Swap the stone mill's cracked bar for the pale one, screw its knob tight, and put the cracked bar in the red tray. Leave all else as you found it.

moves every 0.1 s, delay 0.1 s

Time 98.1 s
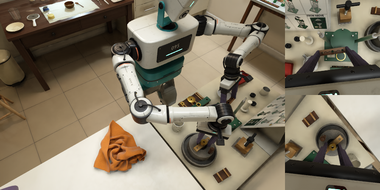C553 R576707335500600500402500519040e502646341 L620702390521595478428500431099e655638461

R500500500500445499500
R500500500500445499500
R500500499500446500500
R501500500500446500500
R500500501500445500500
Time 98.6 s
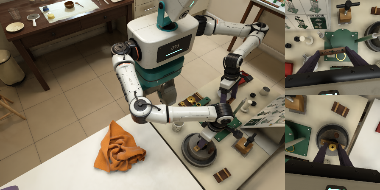C553 R576707335500600500434500425040e501645341 L620702390521595478428500431099e655638461

R500500500500445500500
R500499500500446500500
R500499500500446500500
R500500500500445500500
R500501500500445500500
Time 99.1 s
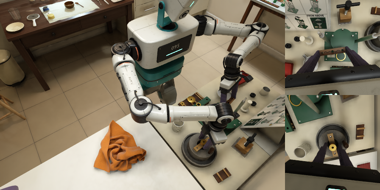C553 R576707335500600500531500405040e501644341 L620702390521595478428500431099e655638461

R500500500500445500500
R500500500500445500500
R500500500500446500500
R500500500500446500500
R500500500500445500500
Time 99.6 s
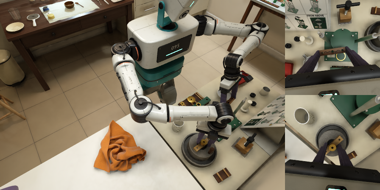C553 R576707335500600500598500479040e501643341 L620702390521595478428500431099e655638461

R500500500500445500500
R500500500500446500500
R500500500500447500500
R500500500500454500500
R500500500500465500500
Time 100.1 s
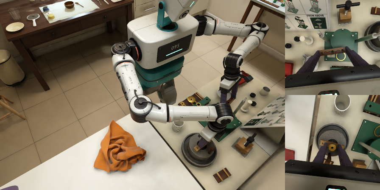C553 R576707335500600500568500574040e501643341 L620702390521595478428500431099e655638461

R500500500500481500500
R500500500499494500500
hold
R500500500500500500460
hold
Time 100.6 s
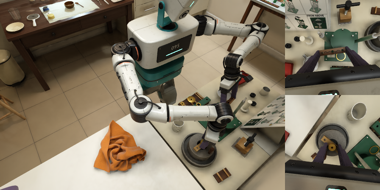C553 R576707335500600500540500592040e501642341 L620702390521595478428500431099e655638461

R500500500
hold
hold
hold
R500500501500503500500
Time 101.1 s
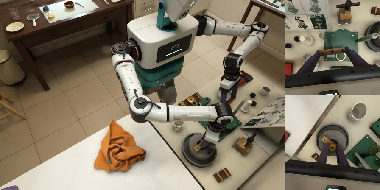C553 R576707335500600500540500592026e501642341 L620702390521595478428500431099e655638461

R500500501500514500500
R500500501500527500500
R500500501500541500500
R500500501500550500500
R500500501501554500500
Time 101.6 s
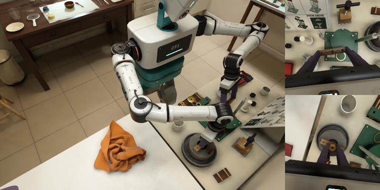C553 R576707335500600500572500569026e501643341 L620702390521595478428500431099e655638461

R500500501501555500500
R500500501500555500500
R500500501500555500500
R500500501501554500500
R500500501501554500500
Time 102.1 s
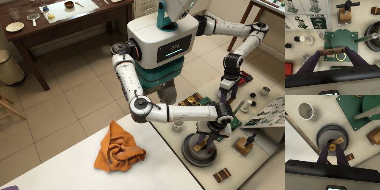C553 R576707335500600500596500473026e501643341 L620702390521595478428500431099e655638461

R500500501500555500500
R500500501500555500500
R500500501500555500500
R500500501500555500500
R500500501500555500500
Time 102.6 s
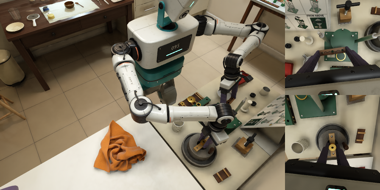C553 R576707335500600500526500403026e501644341 L620702390521595478428500431099e655638461

R500500501500554500500
R500500501500554500500
R500500501500555500500
R500500501500555500500
R500500501500555500500
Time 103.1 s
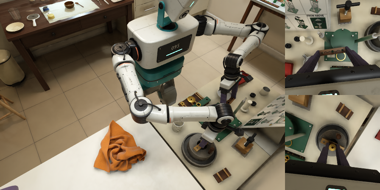C553 R576707335500600500430500429026e501645341 L620702390521595478428500431099e655638461

R500500501500555500500
R500500501500554500500
R500500501500554500500
R500500501500555500500
R500500501500555500500
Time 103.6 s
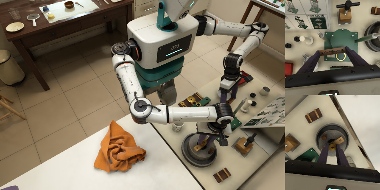C553 R576707335500600500403500524026e501646341 L620702390521595478428500431099e655638461

R500500501500553500500
R500500501500545500500
R500500501500535500500
R500500501500520500500
hold
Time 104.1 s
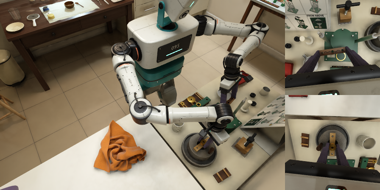C553 R576707335500600500458500591026e501648342 L620702390521595478428500431099e655638461

hold
R500500501500500500514
hold
hold
hold
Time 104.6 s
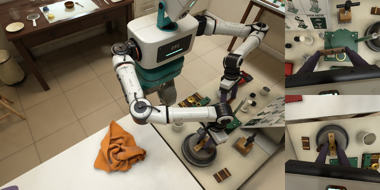C553 R576707335500600500464500593040e501648342 L620702390521595478428500431099e655638461

R500500499500497500500
R500500499500486500500
R500500500500472500500
R500500500500459500500
R500500499500450500500
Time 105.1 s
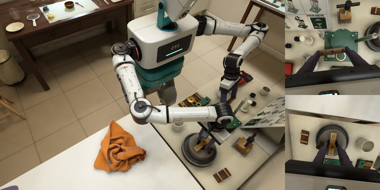C553 R576708335500600500438500578040e502648342 L620702390521595478428500431099e655638461

R500500499500446500500
R500500500500445500500
R500500500500446500500
R500500500500446500500
R500500500500445499500
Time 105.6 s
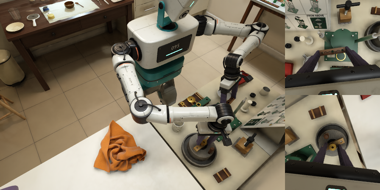C553 R576708335500600500401500488040e502646341 L620702390521595478428500431099e655638461

R500500500500445499500
R500500500500445500500
R500500500500445500500
R500500500500446500500
R500500500500446500500
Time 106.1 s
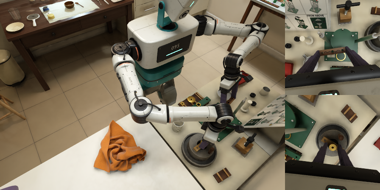C553 R576708335500600500461500408040e501645341 L620702390521595478428500431099e655638461

R501499500500445500500
R500499500500445500500
R500500500500446500500
R500501500500446500500
R500500500500445500500
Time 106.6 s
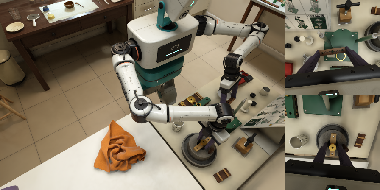C553 R576707335500600500559500419040e501644341 L620702390521595478428500431099e655638461

R500500500500445500500
R500500500500445500500
R500500500500446500500
R500500500500446500500
R500500500500445500500
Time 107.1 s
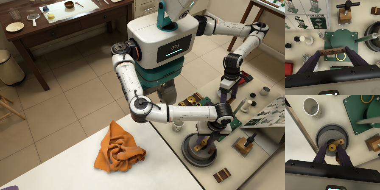C553 R576708335500600500599500510040e501643341 L620702390521595478428500431099e655638461

R500500500500445500500
R500500500500447500500
R500500500500455500500
R500500500500465500500
R500500500500480500500
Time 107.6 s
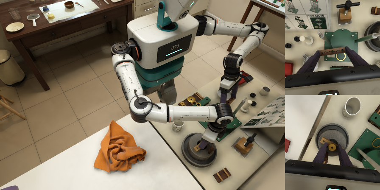C553 R576708335500600500550499587040e501643341 L620702390521595478428500431099e655638461

hold
hold
R500500500499500500460
hold
hold
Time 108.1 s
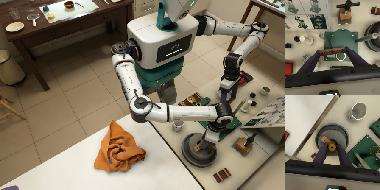C553 R576708335500600500539500592040e501642341 L620702390521595478428500431099e655638461

hold
hold
hold
R500500501501503500500
R500500501501514500500
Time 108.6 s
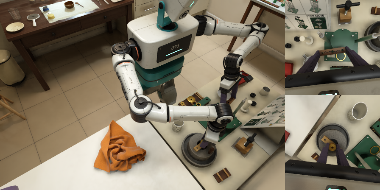C553 R576708335500600500540500592026e501642341 L620702390521595478428500431099e655638461

R500500501500527500500
R500500501500541500500
R500500501501550500500
R500500501501553500500
R500500501500554500500
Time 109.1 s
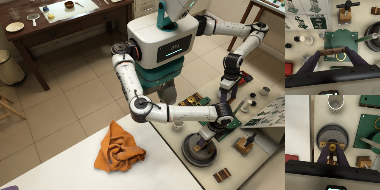C553 R576708335500600500589500545026e501643341 L620702390521595478428500431099e655638461

R500500501500555500500
R500500501501554500500
R500500501501554500500
R500500501500554500500
R500500501500554500500
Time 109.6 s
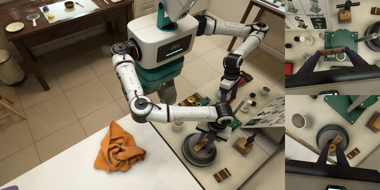C553 R576708335500600500585500447026e501643341 L620702390521595478428500431099e655638461

R500500501500555499500
R500500501500555500500
R500500501500554500500
R500500501500554500500
R500500501500554500500
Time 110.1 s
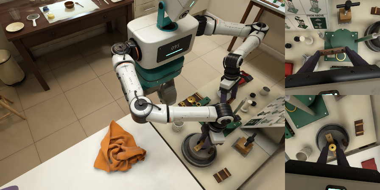C553 R576708335500600500497500400026e501644341 L620702390521595478428500431099e655638461

R500500501500554500500
R500500501500555500500
R500500501500555500500
R500500501500554500500
R500500501500554500500
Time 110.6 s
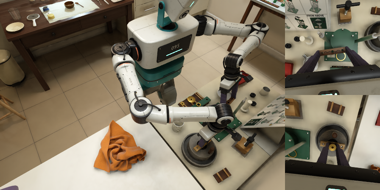C553 R576708335500600500413500451026e501645341 L620702390521595478428500431099e655638461

R500500501500554500500
R500500501500554500500
R500500499500553500500
R500500499500546500500
R500500499500536500500
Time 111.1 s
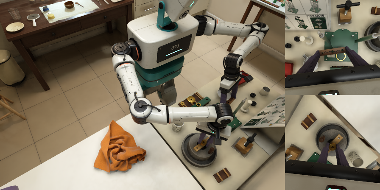C553 R576708335500600500411500546026e501647341 L620702390521595478428500431099e655638461

R500500499500522500500
R499500500500509500500
hold
hold
R500500500500502500517
hold
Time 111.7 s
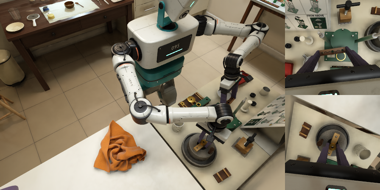C553 R576708335500600500425500566027e501647341 L620702390521595478428500431099e655638461

hold
hold
R500499500 L501500501
R500494500 L503500505499501500500
R499486500 L507501510
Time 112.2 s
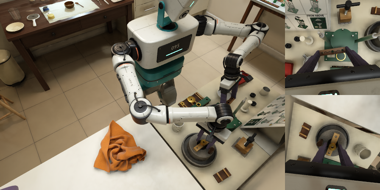C553 R576708335500600500426500568044e501647341 L620702390521595478428500431099e655638462

R496474499 L514502520499501500500
R489465497 L521502529500502499500
R476467492498500499500 L526503536500502499500
R462475487495500497500 L528504540500502499500
R455482484494500496500 L529504542500502499500
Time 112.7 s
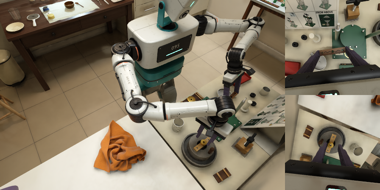C553 R571694333501600499427502568044e496641340 L629703402521595476425500433099e657639481

R454485483493500495500 L529503542
R457487484493500495500 L530504541499501500500
R462488486493500496500 L530504541499502499500
R473492490494500497500 L529503541500502499500
R484495493495500497500e486500501 L529504541500502499500e466502550
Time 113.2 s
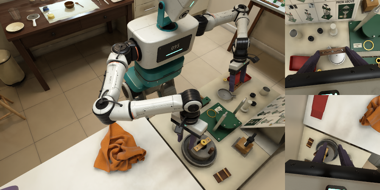C553 R547685324511598485428518566044e467639338 L645705425521594473423499436099e647640517

R493498496e488500502 L530505541e464502545
L530505541500501499500e464500538
R500500500500500500500 L529508541500502499500e466498532
L528512540500502499500e469499525
L525516535500501499500e476500519
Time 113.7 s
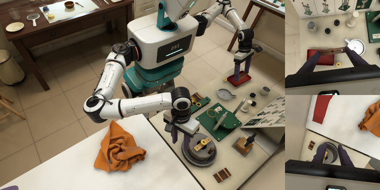C553 R543684322514597480428524565044e461639339 L661708448522593471421500439099e627640540

L521518529500501499500
L515515520500502499500
L508511512
L503505505500500499500
L501501501
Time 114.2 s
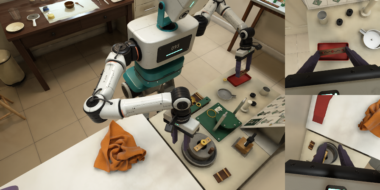C553 R543684322514597480428523566044e461639339 L671716462522593470419500441099e619639546

L500500500500500500500
hold
hold
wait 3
L500499499
hold
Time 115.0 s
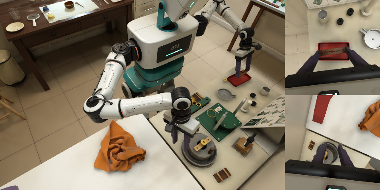C553 R543684322514597480428523566044e461639339 L671717462522593470419500441099e619639546

L500500499499501500500
hold
hold
L499506500
L499514500
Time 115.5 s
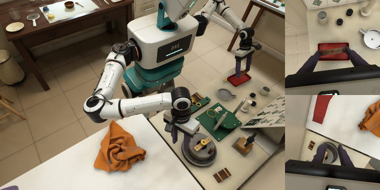C553 R543684322514597480428523566044e461639339 L671717462522593469419500442099e618639546

L499522500
L499527500e507502496
L500523500e507503496
L500514500e505502497
L500506501e502501499
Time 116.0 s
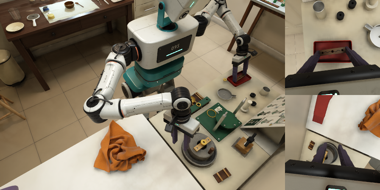C553 R543684322514597480428524566044e461639339 L671728462522593469419500442099e621640544

L500502501
hold
hold
L499501500500500501510
L499501500500500501508
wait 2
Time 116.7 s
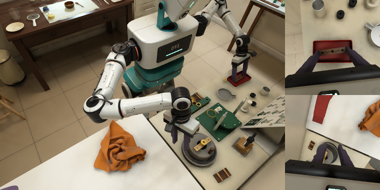C553 R543684322514597480428523566044e461639339 L670730462522593469419500442109e622640544

L500497500
L500492500
L500485500
L500479500
L500471500
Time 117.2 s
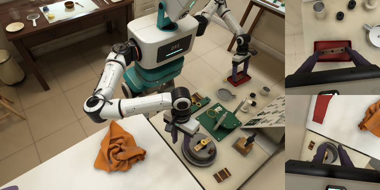C553 R543684322514597480428523566044e461639339 L670726462521593469419499442107e621639545

L500461500e492503506
L500456500
L500456500
L500465499
L501477499
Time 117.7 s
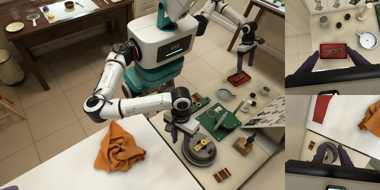C553 R543684322514597480428523566044e461639339 L670705462522593469419500442107e617639547

L501487500
hold
hold
hold
hold
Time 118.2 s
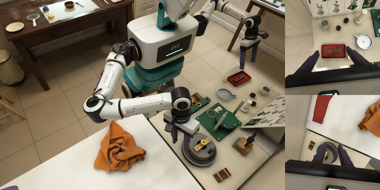C553 R543684322514597480428523566044e461639339 L671698462521593469419499442107e617639547

hold
hold
hold
hold
hold
